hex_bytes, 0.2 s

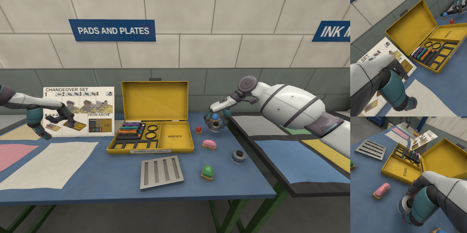R 231 364 564, 0 100 1, -98 0 21, 48, tips 21 23 153, 30 91 154, 5 91 154. L -469 276 395, 0 100 1, -35 1 -94, 39, tips 21 -17 153, 21 -99 155, 8 -54 93. Base. Camera 1302, 0 48 88, 100 0 0

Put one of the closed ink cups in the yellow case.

80591376C800800800B97800800800800800800800800800800800800800800800AAB800800800800800800800800800800800800
